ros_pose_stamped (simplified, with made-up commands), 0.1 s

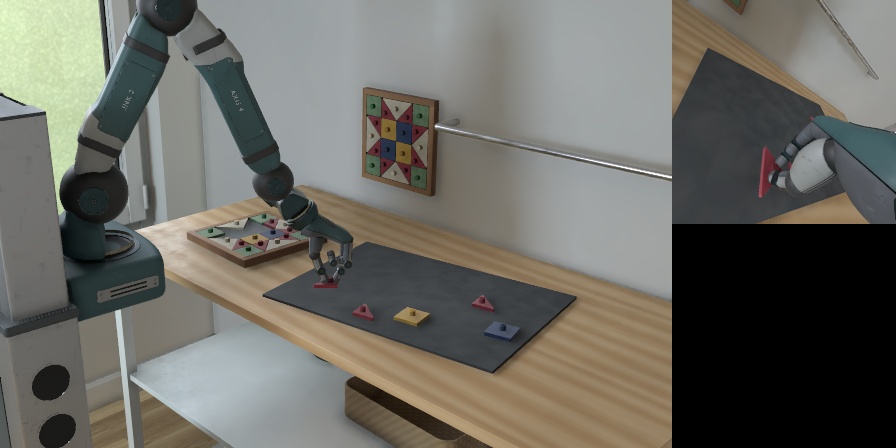R 454 -164 62, 0 0 -100, 91 -42 0, 2, tips 15 34 124, 16 57 125, 6 44 69. Base. Camera -488 -1322 710, 60 73 -34, 77 -64 0
pose: {position: {x: 0.4543, y: -0.1641, z: 0.0624}, orientation: {x: 0.841, y: 0.541, z: -0.001, w: 0.000}}
gripper: {position: 0.0018}
thumb: {thumb_x: 0.0151, thumb_y: 0.0338, thumb_z: 0.1240}
index: {index_x: 0.0160, index_y: 0.0572, index_z: 0.1247}
middle: {middle_x: 0.0064, middle_y: 0.0441, middle_z: 0.0688}
base: {forward: 0.0000, left: 0.0000, turn_left: 0.000}

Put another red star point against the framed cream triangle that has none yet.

pose: {position: {x: 0.4823, y: -0.1028, z: 0.0749}, orientation: {x: 0.799, y: 0.601, z: 0.003, w: -0.003}}
gripper: {position: 0.0000}
thumb: {thumb_x: 0.0151, thumb_y: 0.0368, thumb_z: 0.1230}
index: {index_x: 0.0156, index_y: 0.0559, index_z: 0.1245}
middle: {middle_x: 0.0063, middle_y: 0.0440, middle_z: 0.0691}
